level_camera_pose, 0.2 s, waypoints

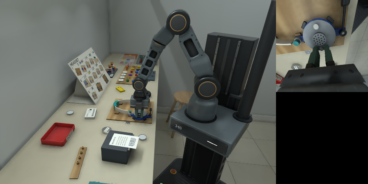R 23 580 903, 0 100 0, 99 0 -11, 18. Base. Camera 621, 1 44 90, 100 -3 0
R506645476500600500599500489018 B500500500

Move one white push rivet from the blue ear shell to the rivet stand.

R506645476501600499599499490000 B500500501
